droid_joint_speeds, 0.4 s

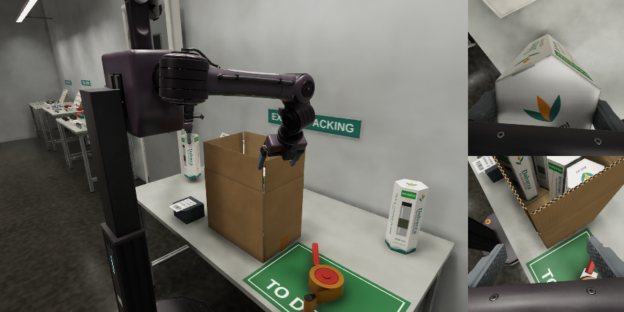R joints 84 124 -92 118 -71 34 -157, 267 -424 423, 23 53 -81, 90 -43 -3, 101. L joints 87 57 -114 57 -66 12 -123, 516 514 277, 0 0 -100, -59 -81 0, 93. Torso joints 946. Base. Camera -362 -966 725, 61 73 -32, 76 -65 -3

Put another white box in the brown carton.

[0.00, -0.01, 0.00, 0.00, 0.00, 0.00, 0.01, 0.09, 0.02, 0.01, 0.01, 0.01, -0.03, -0.01, 0.00, 0.24, 0.000, 0.000, 0.000, 0.000]
